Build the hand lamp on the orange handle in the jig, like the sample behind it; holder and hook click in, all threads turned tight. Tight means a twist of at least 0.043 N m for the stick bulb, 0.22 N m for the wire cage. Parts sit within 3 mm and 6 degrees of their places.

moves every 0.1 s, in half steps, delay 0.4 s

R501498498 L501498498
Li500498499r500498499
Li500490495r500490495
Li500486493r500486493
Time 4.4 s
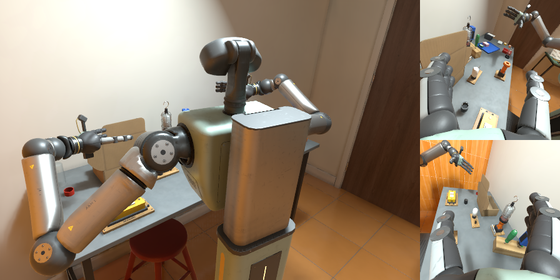C526 R521603582406514468465466587126t500425645i523574647m500574647r477574647e627619541 L415620490558516580581476446126t500576645i523426647m500426647r477426647e410645375

Li500480489r500480489
Li500484491r500484491
Li500487491r500487491
Li500491492r500491492
hold
Li500497498r500497498
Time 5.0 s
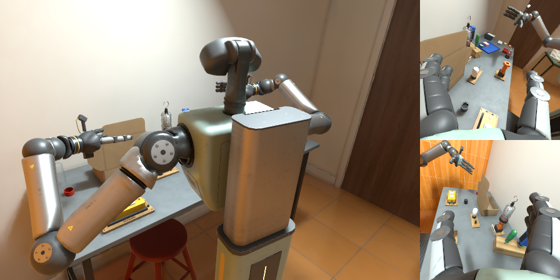C526 R521603583406514468465466587126t500425645i523574647m500574647r477574647e627619541 L415620490558516580581476446126t500576645i523413640m500426647r477413640e410645375

R502496497 L501498498i500495496r500495496
R502490497e500492500 L501492498i500497497r500497497e500492500
R501482498e500482500 L501482498i500497497r500497497e500482500
R501474498e499474502 L502472497i500498498r500498498e500472500
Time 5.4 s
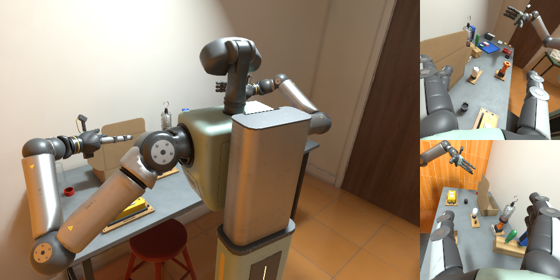C526 R521603583406514468465466587126t500425645i523574647m500574647r477574647e627619541 L415620490558516580581476446126t500576645i523402633m500426647r477402633e410645375

R501468498e499468502 L502466497i500497498r500497498e500466500
R499458497e499462502 L499460497e499460502
R500452496e499458502 L499454497i500497497r500497497e496458503
R502448497e498458503 L501448498e494456503
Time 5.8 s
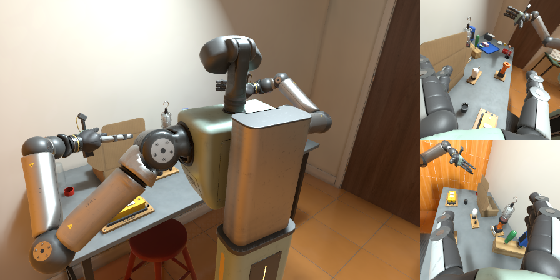C526 R521601583406514468465466587126t500425645i523574647m500574647r477574647e627617541 L415618490558516580581476446126t500576645i523401632m500426647r477401632e410643375

R501454498e498460503 L501454498i500499499r500499499e496458503
R501460498e497462501 L501460498e500460500
R501458498e499460502 L501458498e500460500
R502460497e500462500 L501460498e500460500
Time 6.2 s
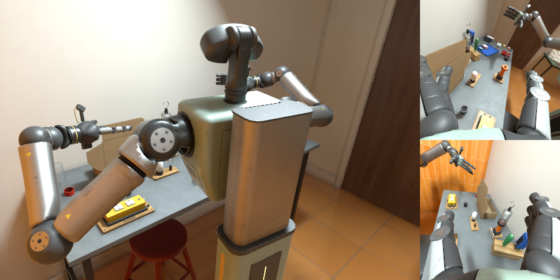C526 R521592582406514468465466587126t500425645i523574647m500574647r477574647e627609542 L415609489558516580581476446126t500576645i523399630m500426647r477399630e409635376

R502458497e500460500 L501458498e499460502
R501458498e499458502 L501458498e499458502
R501460498e499460502 L502460497e500460500
R502460497e499462502 L502462497e500460500
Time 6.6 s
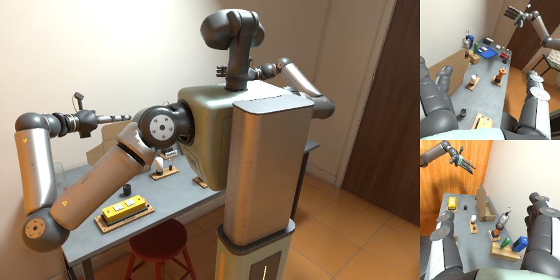C526 R521583583406514468465466587126t500425645i523574647m500574647r477574647e627600542 L415599490558516580581476446126t500576645i523397629m500426647r477397629e409626376

R502458497e499462502 L501460498e499460502
R499458497e499460502 L501456498e497458501
R499462497e499462502 L501460498e498460499
R502460497e499462502 L501462498e500462500
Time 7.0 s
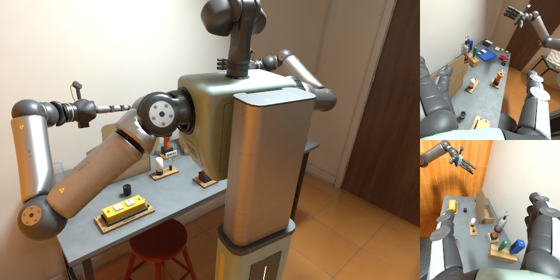C526 R521574583406514468465466587126t500425645i523574647m500574647r477574647e627591542 L415590490558516580581476446126t500576645i523397629m500426647r477397629e409617376

R502460497e499462502 L501462498e500460500
R501462498e499460502 L500460496e500460500
R501464498e499462502 L500462496e500462500
R502458497e499462502 L501458498e499460502
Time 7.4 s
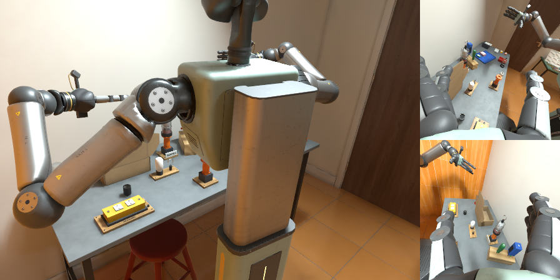C526 R521565582406514468465466587126t500425645i523574647m500574647r477574647e627582542 L415582490558516580581476446126t500576645i523397629m500426647r477397629e409609376

R502456497e499460502 L501458498e499458502
R501456498e499458502 L501458498e499456502
R501458498e499458502 L501460498e500458500
R502458497e499460502 L502458497e497458501
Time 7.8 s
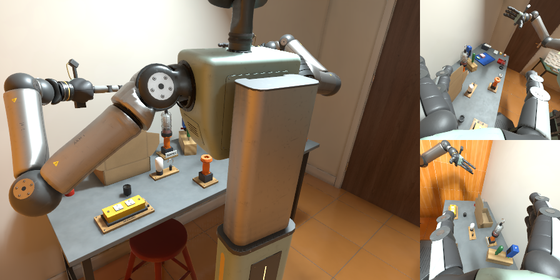C526 R521557583406514468465466587126t500425645i523574647m500574647r477574647e627573542 L415573489558516580581476446126t500576645i523397629m500426647r477397629e409600376

R502458497e500460500 L502458497e499458502
R500458496e499460502 L501458498e499458502
R500456496e499458502 L501456498e497456501
R501460498e499460502 L501458498e498458499
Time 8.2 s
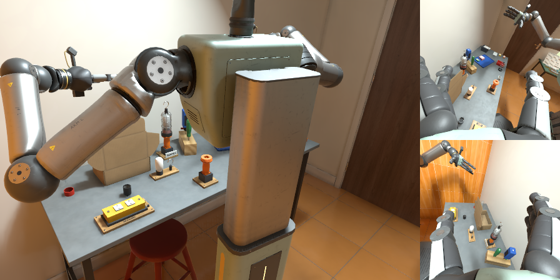C526 R521548583406514468465466587126t500425645i523574647m500574647r477574647e627565542 L415565490558516580581476446126t500576645i523397629m500426647r477397629e409591376

R501462498e499462502 L502462497e500462500
R502462497e499462502 L502464497e500462500
R502470497e501464498 L499470497e503464499
R502478497e501470498 L499476497e503468499
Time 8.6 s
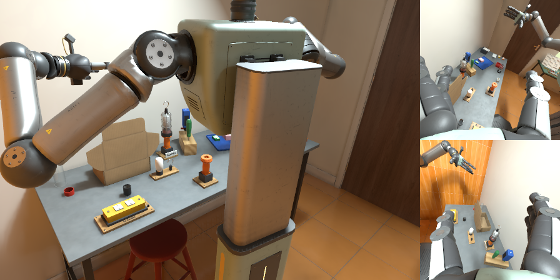C526 R521538582406514468465466587126t500425645i523574647m500574647r477574647e627555542 L415555490558516580581476446126t500576645i523397629m500426647r477397629e409582376

R502486497e500484500 L501486498e501482498
hold
hold
hold
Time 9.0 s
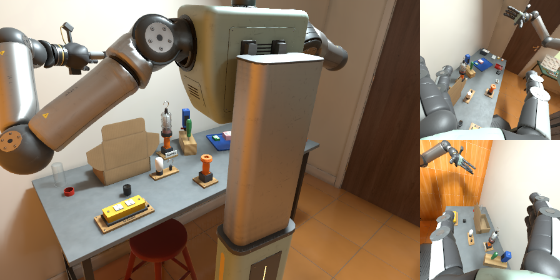C526 R521531583406514468465466587126t500425645i523574647m500574647r477574647e627547541 L415548490558516580581476446126t500576645i523397629m500426647r477397629e409574375

hold
hold
L505514496501500510500t500498500m500503500
L505536496503502523500t500494500m500506500
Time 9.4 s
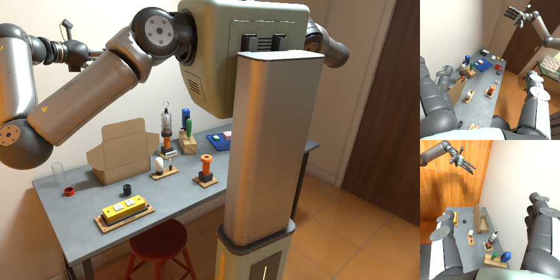C526 R521530582406514468465466587126t500425645i523574647m500574647r477574647e627545541 L415546490558516580581476446126t500576645i523397629m500426647r477397629e410572375

L505564498505504537500t500491500m500509500
L509588500504506550500t500489500m500510500
L512604500503510559500t500490500m500511500
L513612501504514566500t500492500m500511500
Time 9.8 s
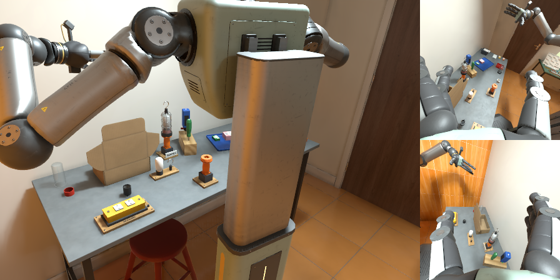C526 R521529582406514468465466587126t500425645i523574647m500574647r477574647e627545541 L415549490557518580582481446126t500575645i523397629m500428647r477397629e410572375

L512614500504516566500t500493500m500511500
L512614500502518565500t500494500m500511500e495476488
L513612501499522564500t500494499m500511500e489478496
L513614501498524565500t500493499m500511500e486484504
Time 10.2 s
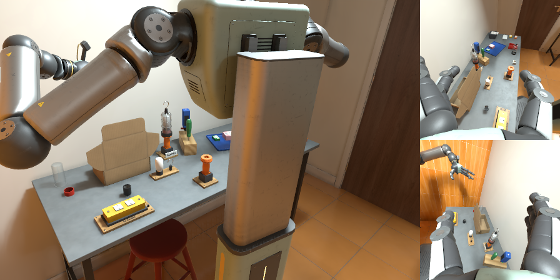C526 R521529582406514468465466587126t500425645i523574647m500574647r477574647e627545541 L417569490551537578579515441105t500563646i523397629m500440647r477397629e411569371

L511614501497526563500t500492499m500511500
L512616500495530562500t500492500m500512500
L511612501492532560500t500491500m500505500
L513612501490532559500t500491500m500505500
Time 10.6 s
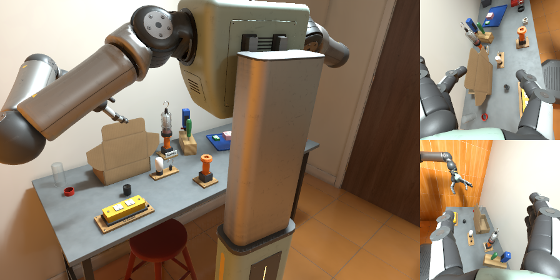C526 R521529582406514468465466587126t500425645i523574647m500574647r477574647e627545541 L419595491539558571553549431085t500556645i523397629m500453647r477397629e411565369

L513614501488534558500t500491500
L513614501488536555500t500491500
L515616502484538553500t500499500
L515618502482540552500t500490499i500502502m500519496r500502502
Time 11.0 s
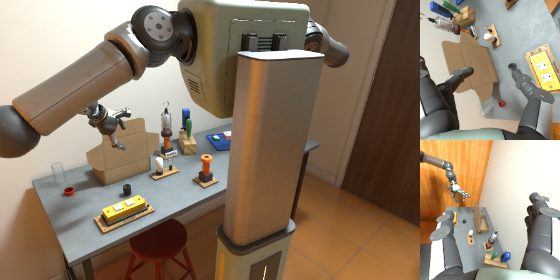C526 R521529582406514468465466587126t500425645i523574647m500574647r477574647e627545541 L421622492523576561509561421067t500548645i523397629m500463647r477397629e406564372

L514614503479542550500t500499500i500499500m500501500r500499500
L515616502475542548500t500496500
R499498497 L515610502476540544500t500498500
L512598500477536537500t500498500
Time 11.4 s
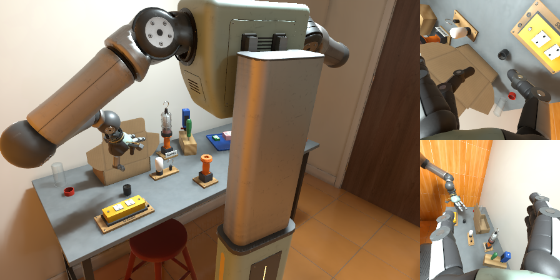C526 R521529582406514468465466587126t500425645i523574647m500574647r477574647e627545541 L423648493504587548465547419057t500541645i523397629m500465647r477397629e408575381

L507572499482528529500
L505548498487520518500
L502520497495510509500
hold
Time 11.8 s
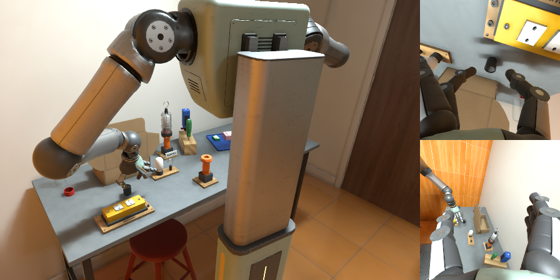C526 R521529583406514468465466587126t500425645i523574647m500574647r477574647e627545541 L426673494485593533430514430052t500537645i523398630m500467647r477398630e415588391

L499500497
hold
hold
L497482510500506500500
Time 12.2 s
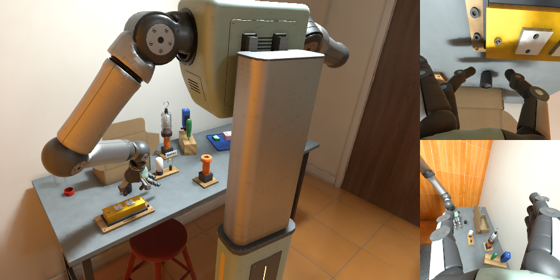C526 R521529583406514468465466587126t500425645i523574647m500574647r477574647e627545541 L426682494478593528421500438052t500536645i523398630m500466647r477398630e415591399

L492468523500512500500
L480476544500520500500
L475492561500528500500
L477512554500524500500
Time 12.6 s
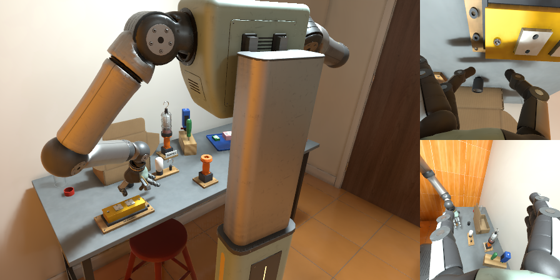C526 R521529583406514468465466587126t500425645i523574647m500574647r477574647e627545541 L426682494478593528421500439052t500536645i523398630m500466647r477398630e415591399

L485524531501516498500
L496518511
L498504499500502500500
L500500496
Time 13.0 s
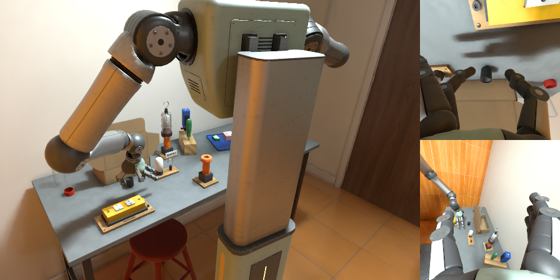C526 R521529583406514468465466587126t500425645i523574647m500574647r477574647e627545541 L422678505482593532412499453052t500536645i523398630m500466647r477398630e414592404

hold
hold
hold
L492504507500516500500
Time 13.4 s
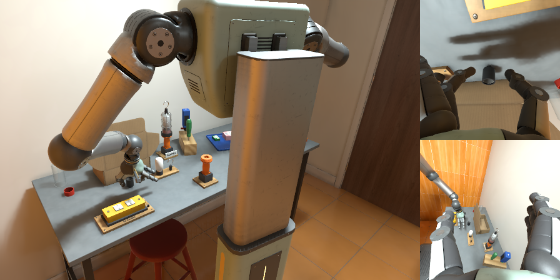C526 R521529583406514468465466587126t500425645i523574647m500574647r477574647e627545541 L421681507485593532410500457052t500536645i523398630m500466647r477398630e414593408

L481506517500532500500t500498500i500499499m500502500r500499499
L475508536500534500500t500495500m500505500
L475510553501530498500
L483516548501518498500t500493499i500500499m500510498r500500499
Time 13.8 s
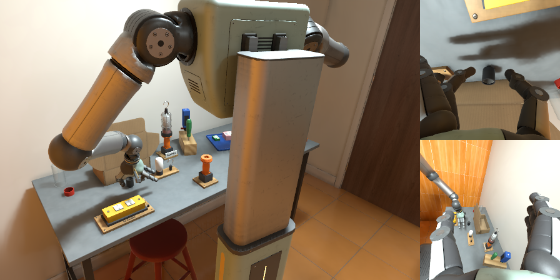C526 R521529583406514468465466587126t500425645i523574647m500574647r477574647e627545541 L421682508485593532409500459052t500536645i523398630m500466647r477398630e414593408

L492522530t500499500i500499499m500501500r500499499
L498514512500502500500t500497500m500503500
L502502501t500495500m500504500
L499498497t500491500m500505500
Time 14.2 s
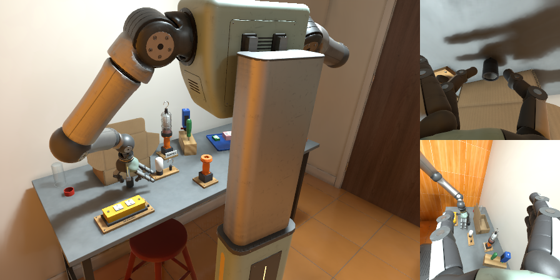C526 R521529583406514468465466587126t500425645i523574647m500574647r477574647e627545541 L416684517493593535402500481044t500533645i523399630m500470647r477399630e411592416

Lt500495500m500505500
Lt500495500m500504500
Lt500496499m500508498
Lt500486495i500501501m500522491r500501501
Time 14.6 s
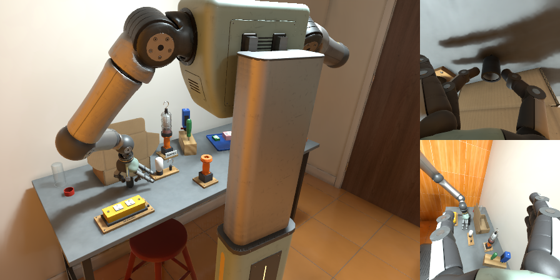C526 R522529583406514468465466587126t500425645i523574647m500574647r477574647e627545541 L416687520494593535401500483035t500529645i523400631m500475646r477400631e412593421

Lt500477490i500504503m500535483r500504503
L499488497t500475489i500507505m500536481r500507505
L499474497t500474489i500507506m500536481r500507506
L499460497i500507505r500507505
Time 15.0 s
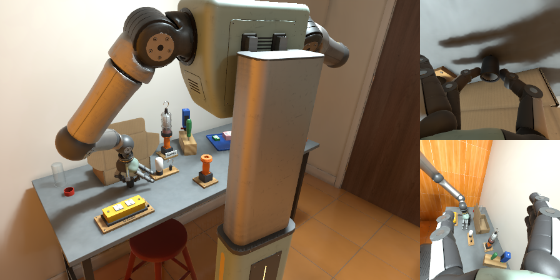C526 R521529583406514468465466587126t500425645i523574647m500574647r477574647e627545541 L415687520494593535401500483029t500525645i523400631m500478646r477399631e412593421

L499450497i500507504r500507504
L499456497i500507504m500537481r500507504
L498468499i500507504r500507504
L501484498i500507504r500507504
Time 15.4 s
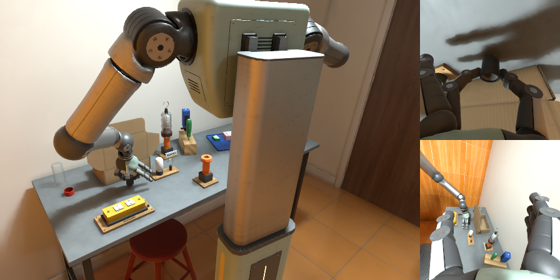C526 R521529583406514468465466587126t500425645i523574647m500574647r477574647e627545541 L415683520494593535402500483026t500523644i523406636m500479646r477406636e411592420

Li500507504r500507504
L501498498
hold
hold
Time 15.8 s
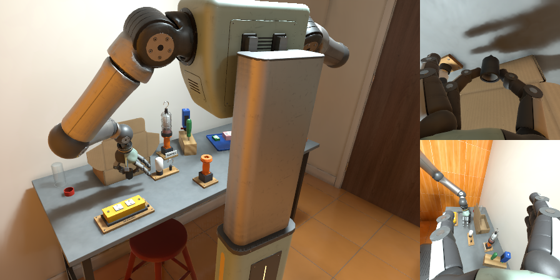C526 R521529583406514468465466587126t500425645i523574647m500574647r477574647e627545541 L415675520494593535402500483026t500523644i523414641m500479646r477414641e409590419

hold
hold
hold
L499498497
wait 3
L516490500
L535482503500504500500
L561470509500508500500
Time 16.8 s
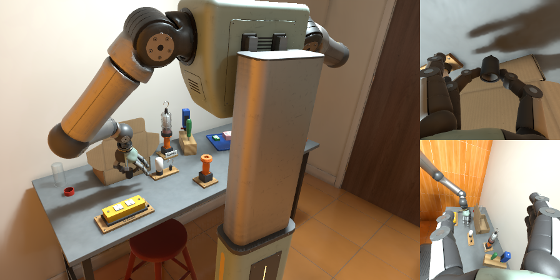C526 R521529583406514468465466587126t500425645i523574647m500574647r477574647e627545541 L415675520494593535401500483026t500523644i523420644m500479646r477420644e409590419

L580460513500508500500
L592454515500510500500
L599452516500512500500
L603450517498512499500
L601452516498510499500
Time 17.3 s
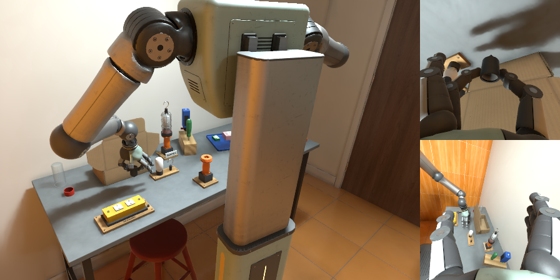C526 R521529583406514468465466587126t500425645i523574647m500574647r477574647e627545541 L423671521495593535401500486026t500523644i523420645m500479646r477420644e410591420

L600454517500510500500
L602456518500512500500
L605460518498512499500
L607466518498512499500e532494594
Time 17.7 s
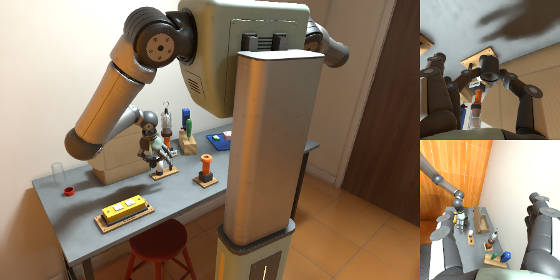C526 R521529583406514468465466587126t500425645i523574647m500574647r477574647e627545541 L444661525498594535400500494026t500523644i523420645m500479646r477420644e417596427

L609474518501512498500e497464608
L604484515500512500500e498456606
L598496514498512499500e511458595
L592504512498510499500e519462580
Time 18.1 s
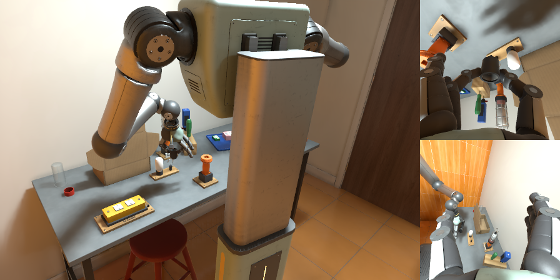C526 R521529583406514468465466587126t500425645i523574647m500574647r477574647e627545541 L468652529502594535400501502026t500523644i523420645m500479646r477420644e430602441

L570508507499508497500e523478549
L546508503501506498500e520492525
L521504500e511500509
L505498498
